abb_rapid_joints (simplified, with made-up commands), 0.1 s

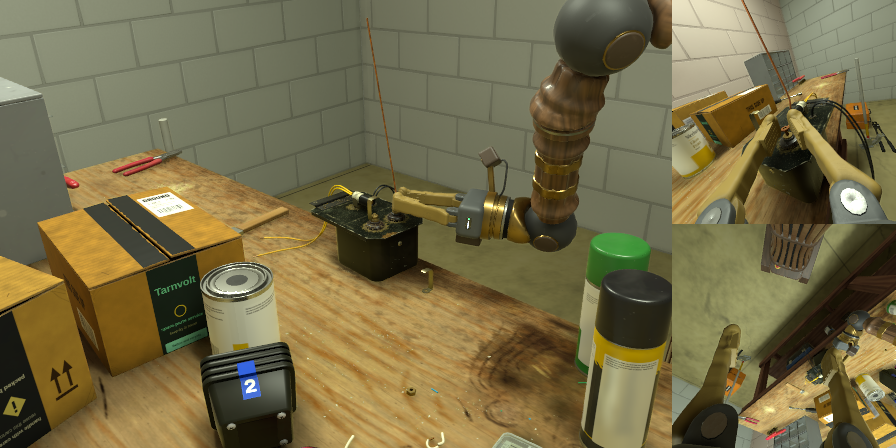R joints 130 10 80 97 128 84 -99, 363 22 380, 0 0 -100, 0 100 0, 100. L joints 89 33 22 100 146 -92 -28, 561 301 108, 100 0 8, 0 -100 -7, 11. Torso joints 459. Camera 322 1119 468, 36 -83 -42, -93 -37 -6
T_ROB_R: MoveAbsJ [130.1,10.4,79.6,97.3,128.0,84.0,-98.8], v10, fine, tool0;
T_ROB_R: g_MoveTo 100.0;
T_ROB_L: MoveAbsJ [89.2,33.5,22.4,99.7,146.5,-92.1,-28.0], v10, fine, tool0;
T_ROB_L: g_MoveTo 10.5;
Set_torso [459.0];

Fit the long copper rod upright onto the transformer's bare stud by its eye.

T_ROB_R: MoveAbsJ [130.1,10.3,79.6,97.2,128.0,84.1,-98.8], v10, fine, tool0;
T_ROB_L: MoveAbsJ [89.0,33.3,22.3,99.4,146.7,-91.9,-28.1], v20, fine, tool0;
T_ROB_L: g_MoveTo 6.1;
